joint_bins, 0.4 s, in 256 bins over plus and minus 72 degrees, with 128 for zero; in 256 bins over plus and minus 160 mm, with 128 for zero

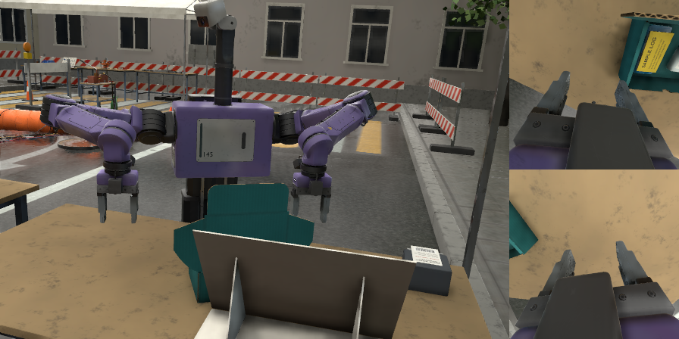R joints 133 72 48 113 -47 -103 76, 451 -344 956, -1 0 -100, -15 -99 0, 67. L joints 120 36 58 98 -41 -90 73, 517 159 958, -1 0 -100, -9 -100 0, 73. Torso joints 714. Base. Camera 1596 -313 1388, -93 27 -25, 26 96 6

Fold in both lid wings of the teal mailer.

127 127 128 127 128 129 127 181 127 127 128 126 128 128 127 199 128 114 128 122
